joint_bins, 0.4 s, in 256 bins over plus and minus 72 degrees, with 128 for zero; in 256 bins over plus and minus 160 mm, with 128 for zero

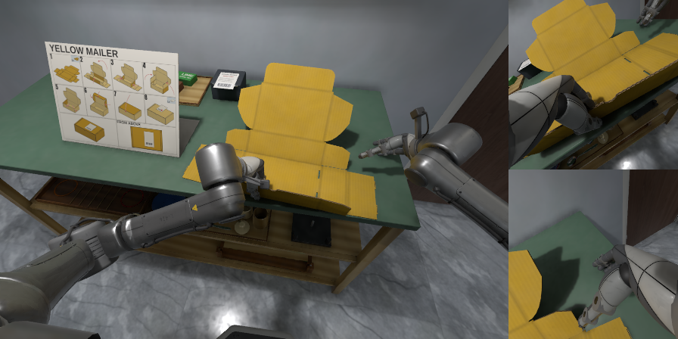R joints 27 53 -33 111 37 -61 114, 687 -277 50, 29 69 -67, 70 -63 -34, 103, tips 9 -9 133, 24 110 135, 6 111 135, -11 111 131. L joints 29 29 -51 130 17 -93 65, 512 45 20, -6 -16 -99, -99 17 3, 5, tips 16 -37 135, 25 -55 135, 6 -62 134, -11 -61 131. Torso joints 628. Base. Camera 129 8 563, 64 8 -76, 12 -99 0

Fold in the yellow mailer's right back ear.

128 128 128 128 128 128 128 254 128 128 128 128 128 128 128 128 128 128 128 128 133 125 134 123 146 119 128 2 128 129 129 128 128 128 128 131 128 128 130 128 128 128 128 128
